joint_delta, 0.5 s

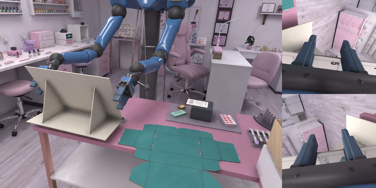R joints 16 40 56 29 -40 -122, 833 -360 167, 87 7 -48, -48 -3 -88, 50. L joints -11 39 58 -6 -36 -83, 841 88 166, 87 -10 -49, 48 -5 87, 50. Torso joints 672. Base. Camera 1576 389 546, -89 -24 -39, -28 96 4

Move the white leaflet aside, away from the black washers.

R498526389562570417501 L494525392485583514501 B500500500
